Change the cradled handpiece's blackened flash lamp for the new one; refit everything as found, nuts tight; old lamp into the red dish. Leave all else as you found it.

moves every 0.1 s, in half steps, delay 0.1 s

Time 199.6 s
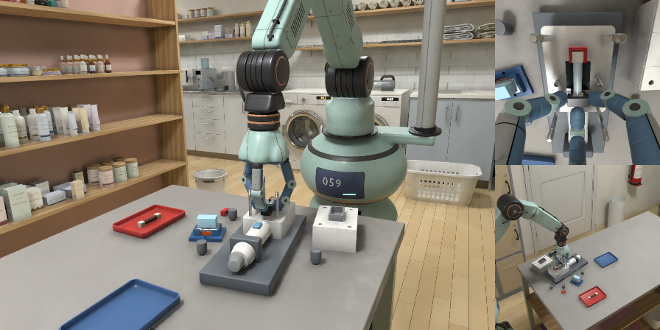C515 R506566423500600500564500423019t500478646i519513646m494503641e540446479

Ri502501500m495503501
Ri500499500m491506503
Ri500499500m489506503
R500486500m490505503
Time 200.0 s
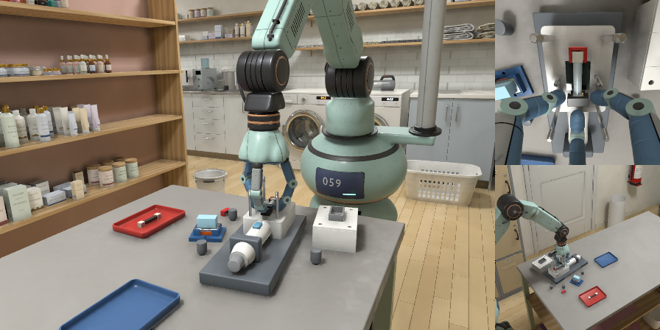C515 R506566423500600500564500423027t500475646i522514646m488507643e540446479

R500462500t500499500i501500500m493504502
R500442500500504500500t500498500
R500432500500508500500m497502501
R491444514500522500500i501500500
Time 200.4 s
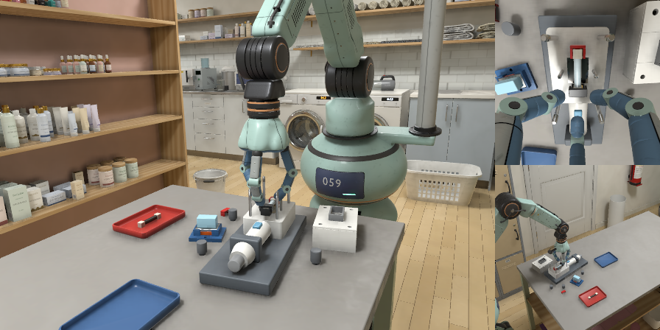C515 R506559423500600500563500422035t500474646i522513646m479512646e542442482

R482468533500542500500
R469494554501568498500
R456514572501588498500
R451530583500598500500
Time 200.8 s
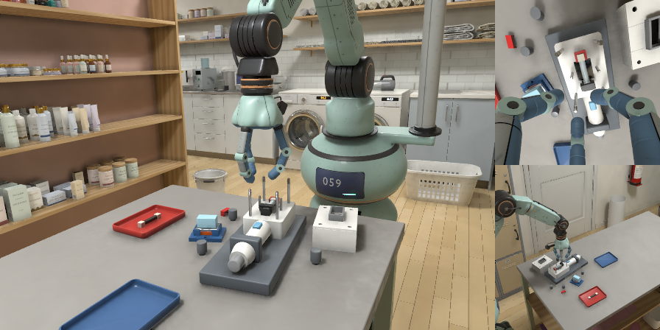C515 R502551429500600500535500406037t500473646i523513646m477513646e543438488

R450540585500604500500
R451544583500604500500
R451548583500604500500
R454552576500602500500
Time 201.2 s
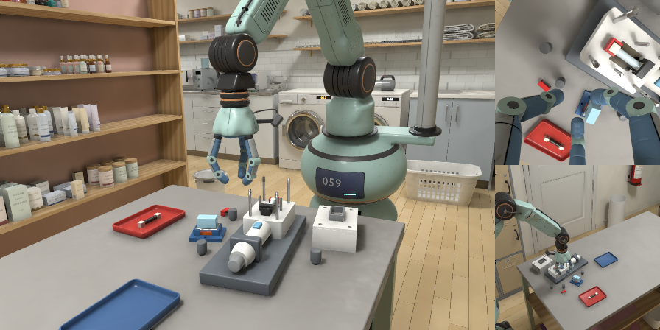C515 R491559447500600500461500408038t500473646i523513646m477513646e537437493

R460558569502598501500
R470554552502584501500
R483544530499560502500
R494530513499534502500
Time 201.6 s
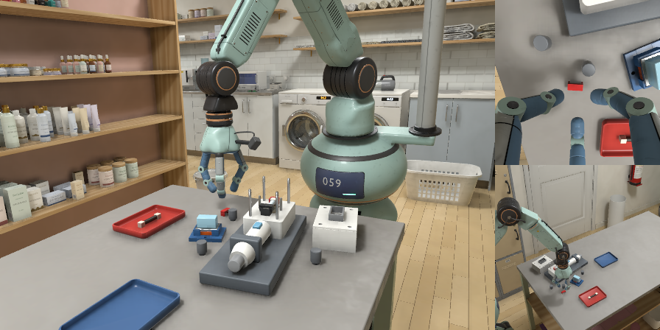C515 R483571462500600500410500457038t500473646i523513646m477513646e529441494

R498512504
hold
hold
R502516496500482500500
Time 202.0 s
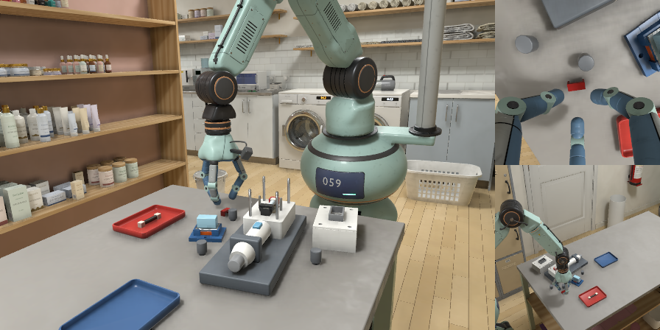C515 R482575464500600500404500471038t500473646i523513646m477513646e527443494

R504534495501468498500
R502536496503476499500
R501528498t500505500i496498500m504498500
R501514498t500512500i490495500m510494500
